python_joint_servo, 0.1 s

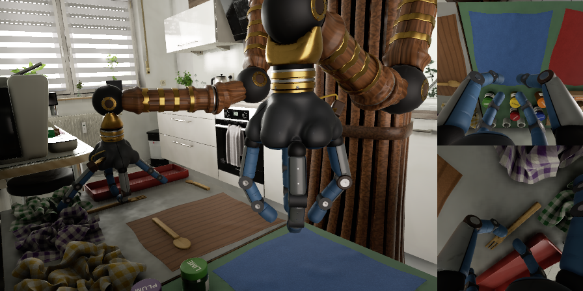R joints -34 24 62 82 -29 -91 72, 646 -370 781, -3 -14 -99, -17 -98 14, 22, tips 0 -21 162, 146 0 157, 0 21 163, -146 0 157. L joints -5 16 -1 98 0 -114 -49, 645 193 898, 0 0 -100, -57 82 0, 44, tips 0 32 179, 31 0 179, 0 -32 179, -32 0 179. Torso joints 499. Base. Camera 1019 409 1100, -70 -68 -22, -69 72 -5
right.servo_j([-0.589, 0.425, 1.085, 1.429, -0.501, -1.586, 1.257])
right.gripper.move(0.022)
right.move_thumb(0.000, -0.021, 0.162)
right.move_index(0.146, 0.000, 0.157)
right.move_middle(0.000, 0.021, 0.163)
right.move_ring(-0.146, 0.000, 0.157)
left.servo_j([-0.086, 0.276, -0.015, 1.714, 0.001, -1.981, -0.859])
left.gripper.move(0.044)
left.move_thumb(0.000, 0.032, 0.179)
left.move_index(0.031, 0.000, 0.179)
left.move_middle(0.000, -0.032, 0.179)
left.move_ring(-0.032, 0.000, 0.179)
torso.move(0.499)
base.move(0.000, 0.000, 0.000)

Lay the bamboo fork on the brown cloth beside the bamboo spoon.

right.servo_j([-0.586, 0.424, 1.085, 1.416, -0.499, -1.574, 1.260])
right.gripper.move(0.023)
right.move_thumb(0.000, -0.021, 0.163)
right.move_middle(0.000, 0.022, 0.163)
right.move_ring(-0.146, 0.000, 0.158)
left.move_index(0.032, 0.000, 0.179)
left.move_middle(0.000, -0.031, 0.179)
left.move_ring(-0.031, 0.000, 0.179)
